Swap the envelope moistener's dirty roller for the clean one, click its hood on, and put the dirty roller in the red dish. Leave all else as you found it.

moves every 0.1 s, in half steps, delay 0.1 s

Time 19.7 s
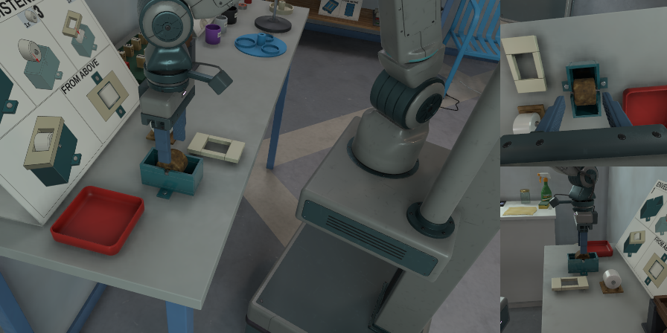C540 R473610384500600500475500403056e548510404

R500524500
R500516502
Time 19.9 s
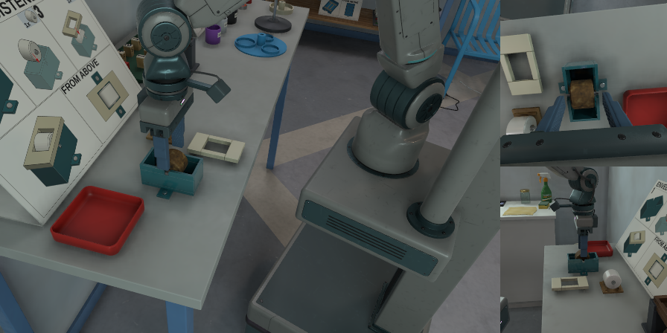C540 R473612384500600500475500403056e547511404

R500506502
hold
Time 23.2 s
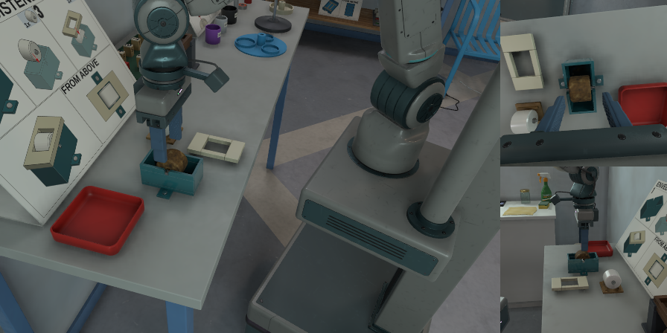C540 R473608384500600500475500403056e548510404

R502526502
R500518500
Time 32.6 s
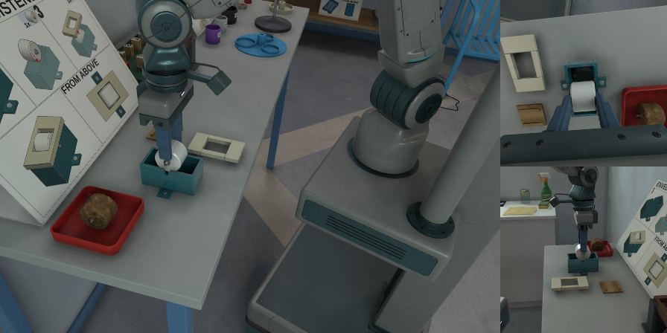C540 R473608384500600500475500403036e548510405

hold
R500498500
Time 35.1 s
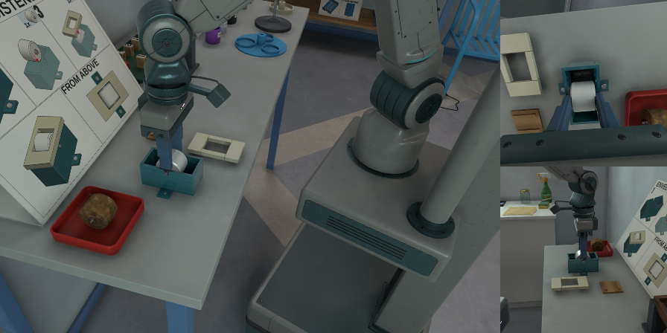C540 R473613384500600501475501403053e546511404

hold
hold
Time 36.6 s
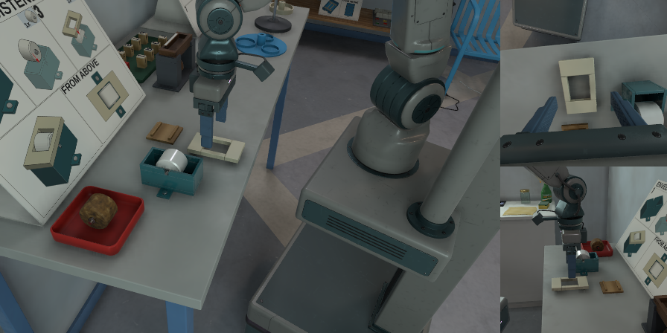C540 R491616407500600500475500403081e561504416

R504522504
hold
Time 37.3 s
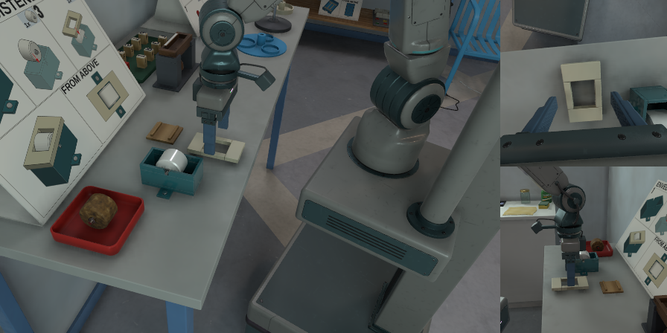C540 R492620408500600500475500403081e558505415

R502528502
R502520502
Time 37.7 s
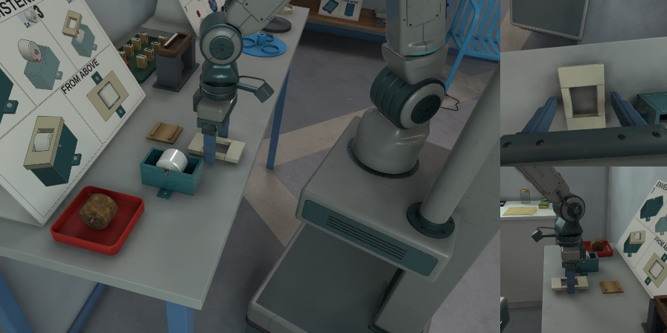C540 R492625408500600500475500403081e555506414

hold
R500500500500500500469
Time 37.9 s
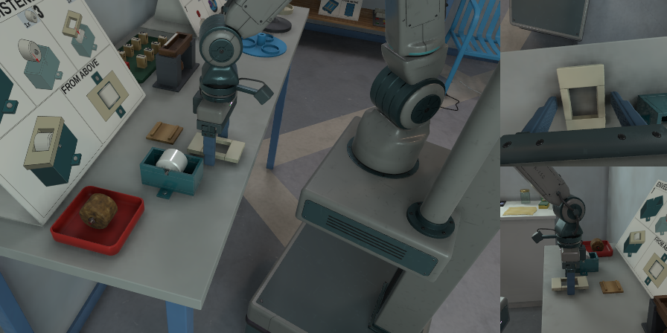C540 R492626408500600500475500403081e555506414

hold
hold
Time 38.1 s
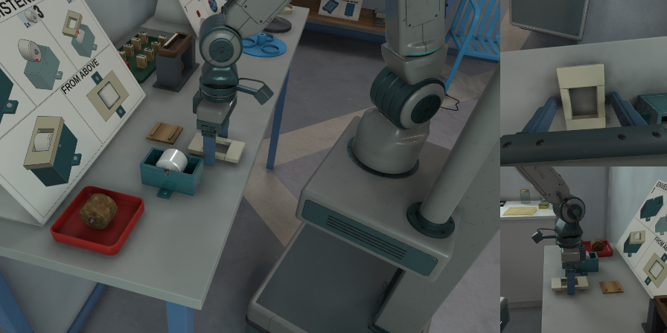C540 R492626408500600500475500403061e555506414

hold
hold
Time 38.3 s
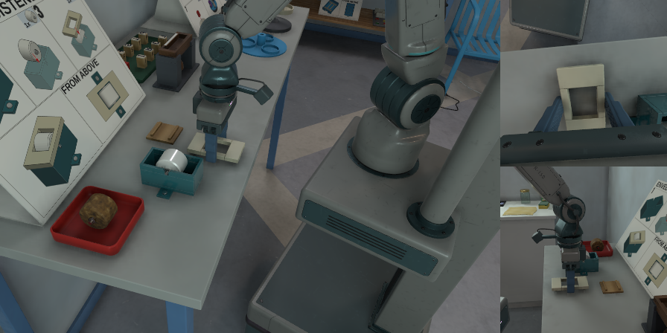C540 R492626408500600500475500403059e555506414

hold
R500484500
R500468500
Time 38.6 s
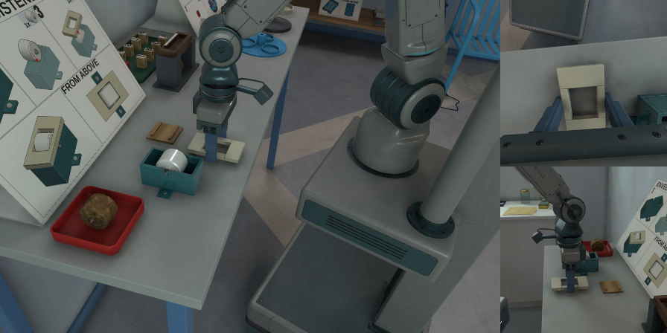C540 R492625408500600500475500403059e555506414

R498456496
R492452490
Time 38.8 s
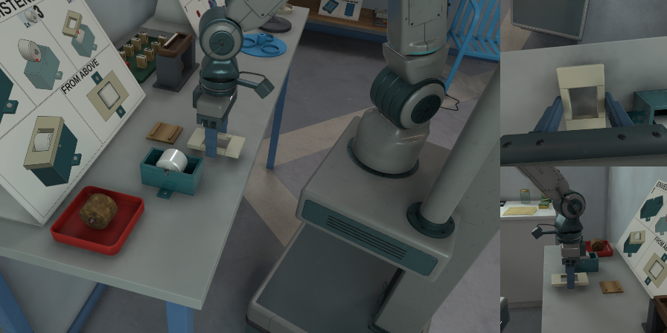C540 R492620407500600500475500403059e558504415

R479446474
R467442459
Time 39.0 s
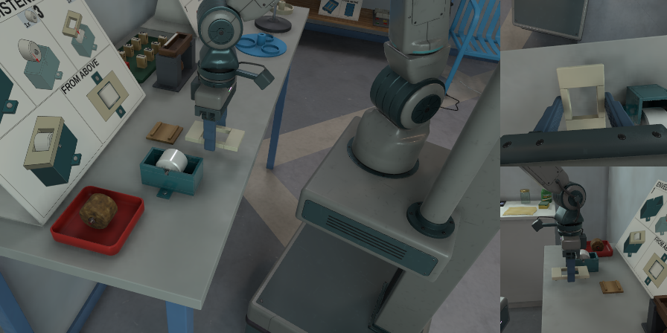C540 R490614405500600500475500403059e560504415

R455448445
R449460437
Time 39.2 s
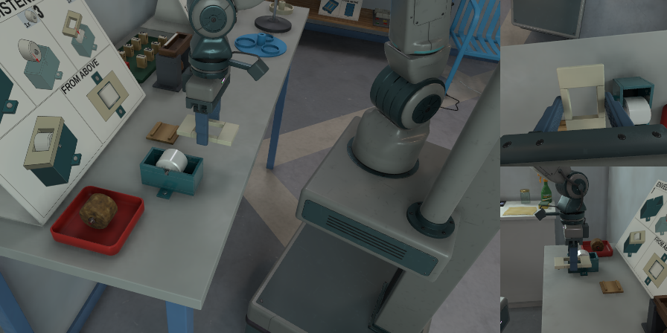C540 R485608400500600500475500403059e559504414

R444476431
R446490433e459522461
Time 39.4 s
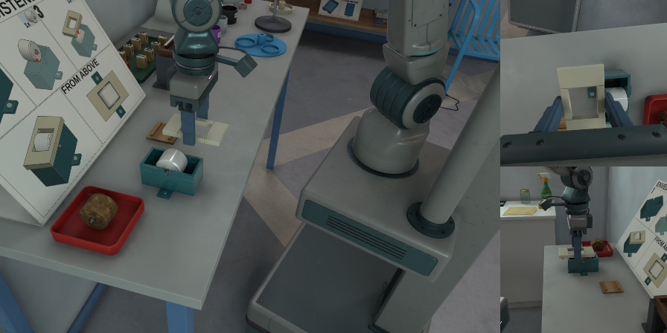C540 R480605393500600500475500403059e555506411

R457508447
R471520465
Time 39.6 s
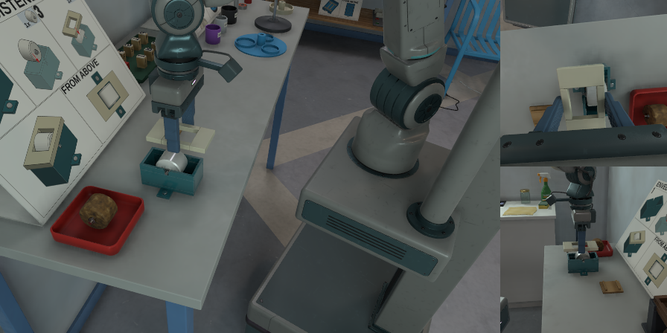C540 R475606386501600500475500403059e551509407

R486524484
R496522496
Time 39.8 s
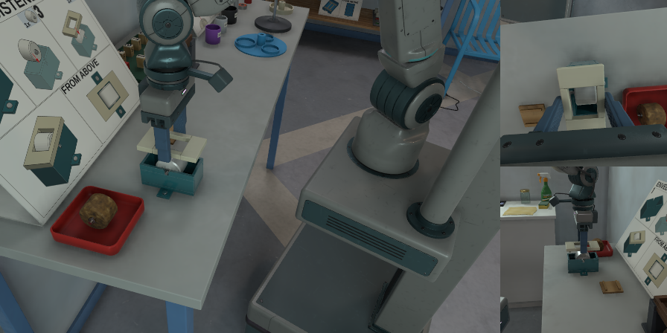C540 R473609384500600500475500403059e548510405

R500514500
R500508500
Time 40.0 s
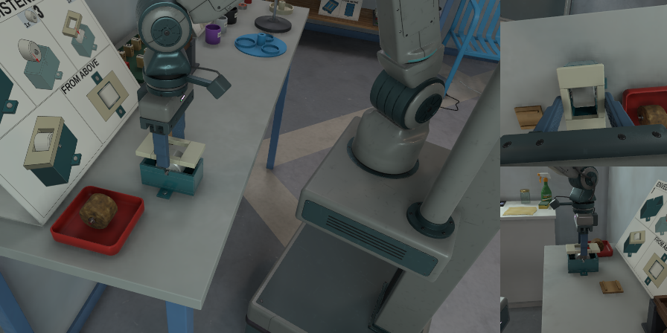C540 R473610384500600500475500403059e547510405

R500504500
hold
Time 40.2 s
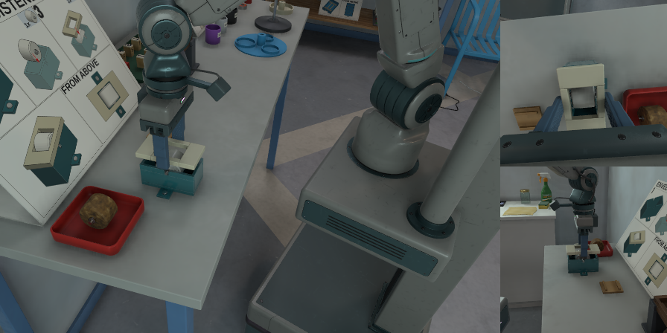C540 R473611384500600500475500403059e547511405

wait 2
R502502502
R502506502
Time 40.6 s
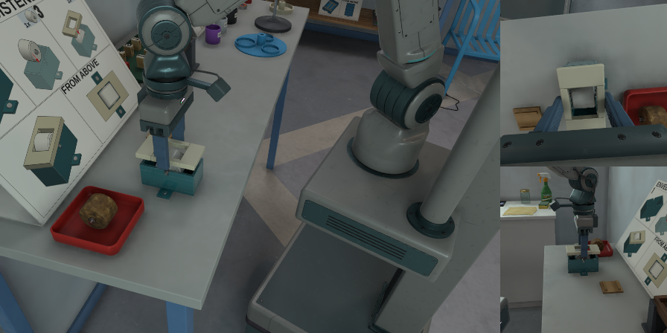C540 R473611384500600500475500403059e547511405

R500508500
R500510500
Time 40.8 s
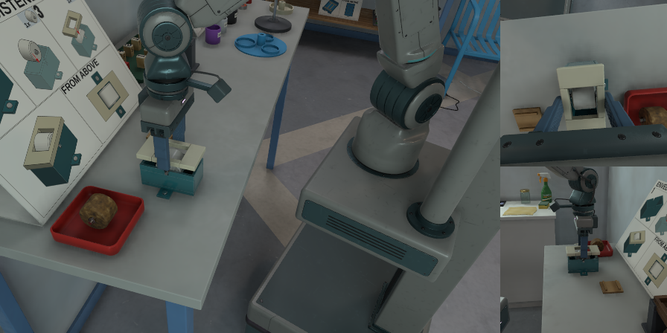C540 R473612384500600500475500403059e547511405

R500510500
R500510500
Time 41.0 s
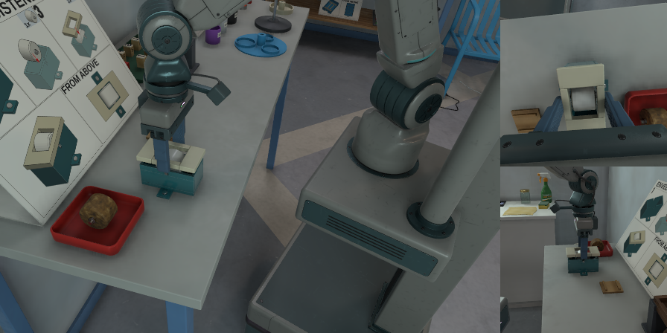C540 R473613384500600500475500403059e546511405

R500508500
R500508500
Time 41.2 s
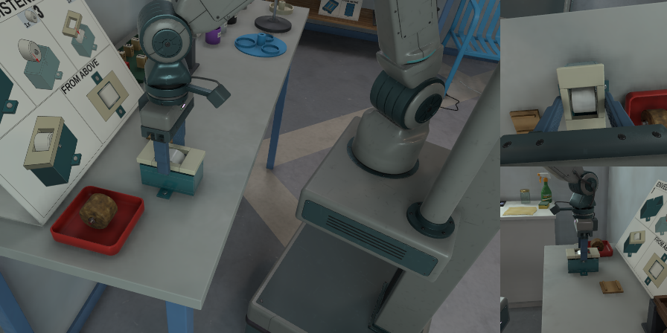C540 R473614384500600500475500403059e546511404

R500508502
R500510500
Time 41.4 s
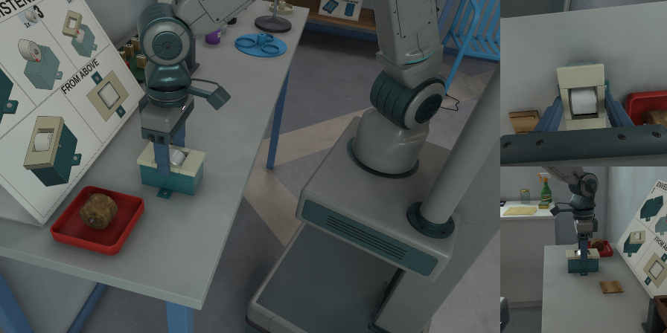C540 R473615384500600500475500403059e546512404

R500508500
hold
hold
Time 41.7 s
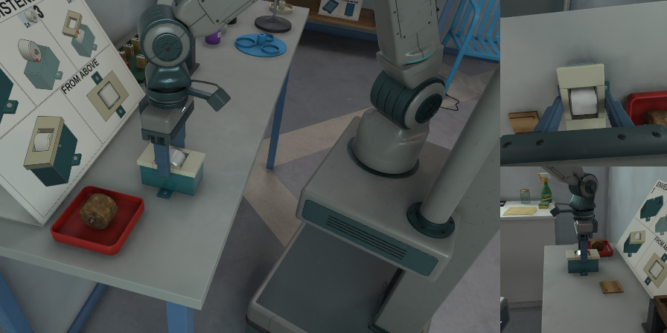C540 R473615384500600500475500403059e545512404

R500504500
R500500500
R500498500
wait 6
R500496500500500500521
hold
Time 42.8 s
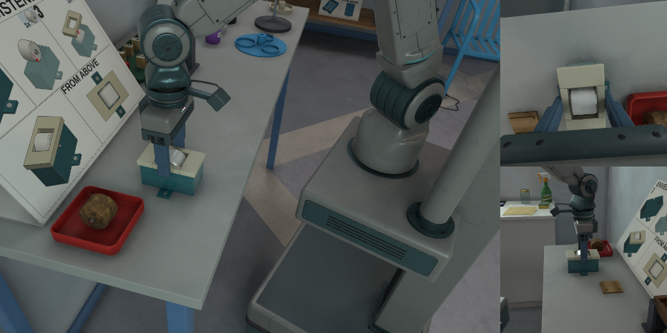C540 R473615384500600500475500403059e546512404

hold
hold
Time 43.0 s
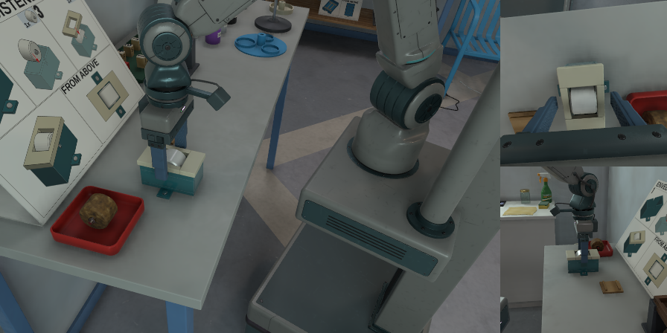C540 R473615384500600500475500403080e546511404

R500492500
R500478500
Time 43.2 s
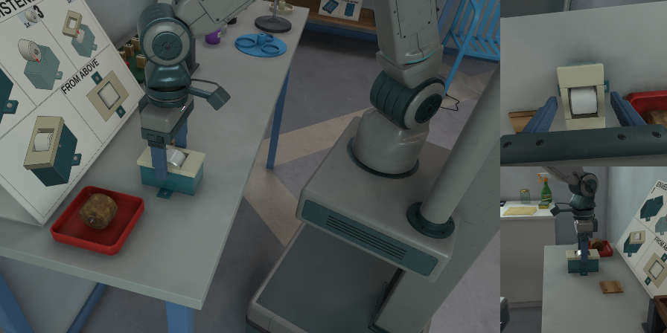C540 R473614384500600500475500403080e546511404

R502456502
R506436502
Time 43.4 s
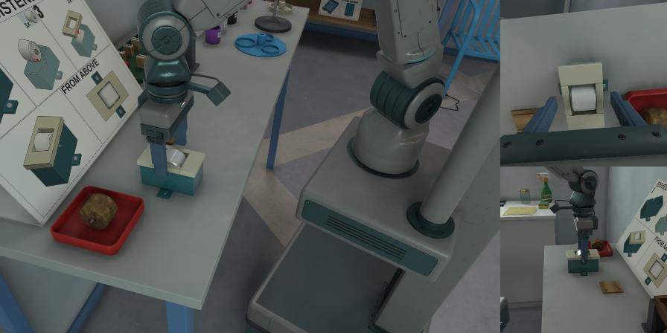C540 R473610384500600500475500403080e548510405

R516422504
R528416507
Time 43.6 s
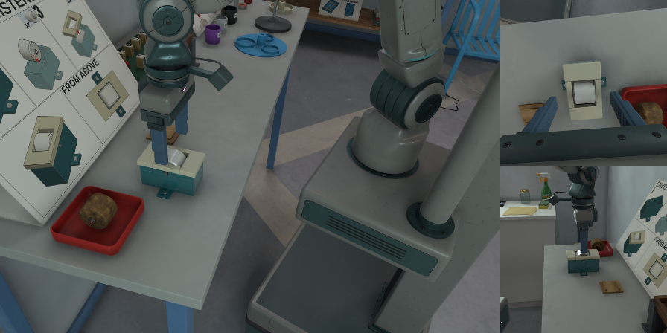C540 R474602385500600500475500403080e552508407

R538426511
R540444511
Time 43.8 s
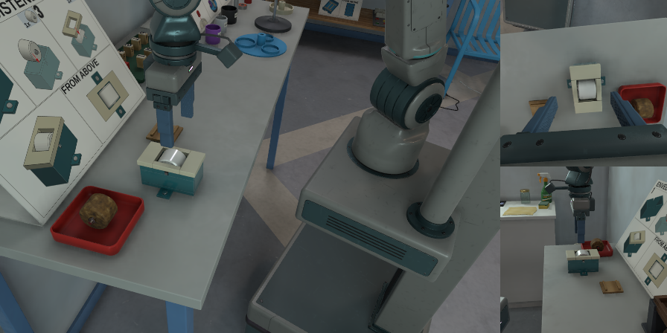C540 R478593386500600500475500403080e557505410

R530468507
R514486504
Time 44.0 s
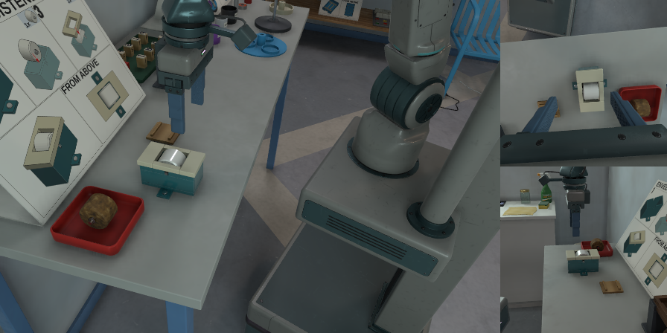C540 R482590387500600500475500403080e561504412

hold
hold
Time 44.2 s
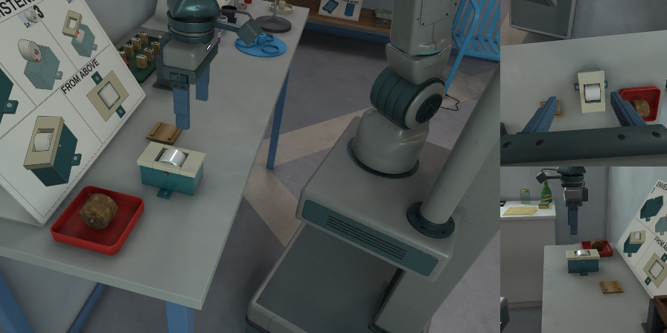C540 R482589387500600500475500403080e562504412

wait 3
R500502500
hold
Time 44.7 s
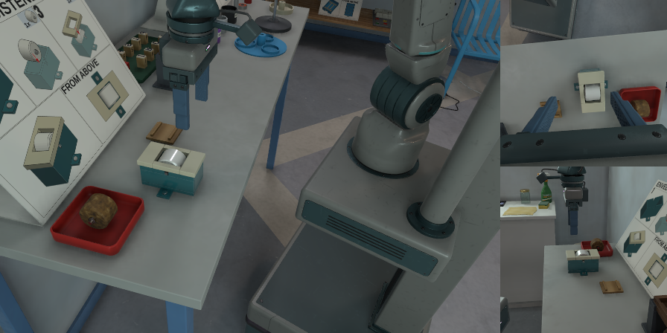C540 R482589387500600500475500403080e562504412

hold
hold
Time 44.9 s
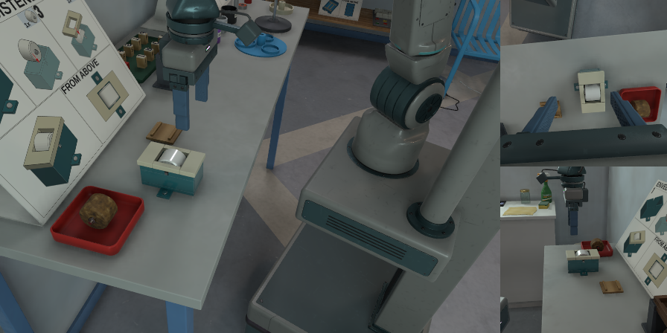C540 R482590387500600500475500403080e562504412

hold
hold
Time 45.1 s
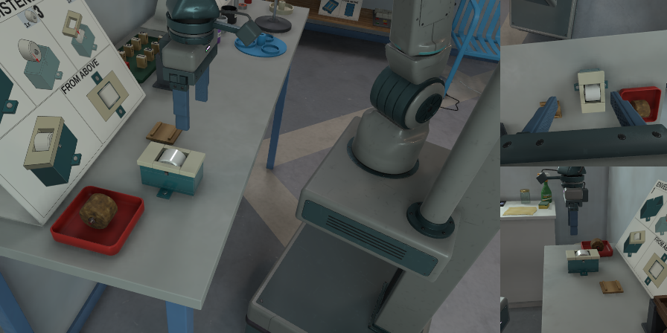C540 R482590387500600500475500403080e562504412

hold
hold
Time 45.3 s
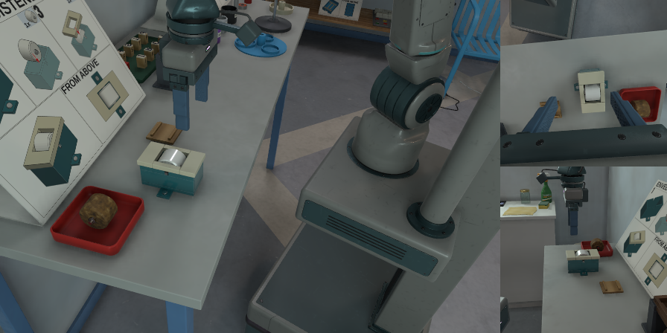C540 R482590387500600500475500403080e562504412

hold
hold
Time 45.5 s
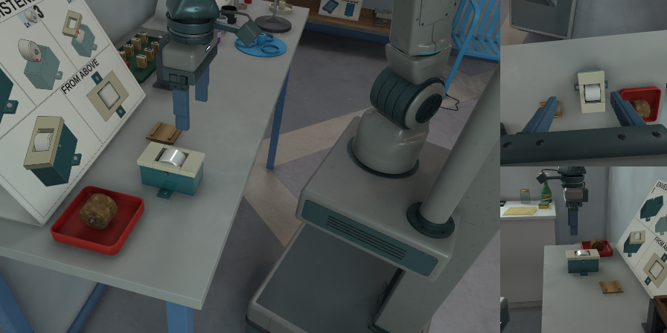C540 R482590387500600500475500403080e562504412

done
